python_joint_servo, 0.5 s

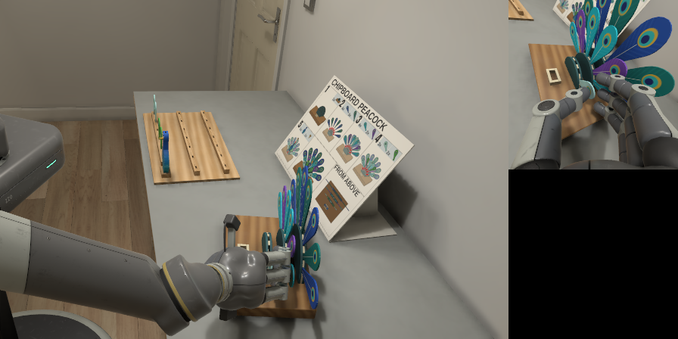R joints 67 71 60 110 6 32 -50, 632 48 100, 36 81 -46, 92 -24 31, 12, tips 0 -18 176, 30 13 177, 0 17 179, -30 12 177. Torso joints 752. Base. Camera 672 -567 694, -12 84 -53, 97 21 11
arm.servo_j([1.171, 1.248, 1.042, 1.913, 0.110, 0.556, -0.867])
arm.gripper.move(0.012)
arm.move_thumb(0.000, -0.018, 0.176)
arm.move_index(0.030, 0.013, 0.177)
arm.move_middle(0.000, 0.017, 0.179)
arm.move_ring(-0.030, 0.012, 0.177)
torso.move(0.752)
base.move(0.000, 0.000, 0.000)

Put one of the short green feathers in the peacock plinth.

arm.servo_j([1.222, 1.025, 1.140, 2.127, 0.172, 0.462, -0.770])
arm.gripper.move(0.014)
arm.move_thumb(0.000, -0.020, 0.176)
arm.move_index(0.030, 0.017, 0.178)
arm.move_ring(-0.030, 0.017, 0.178)
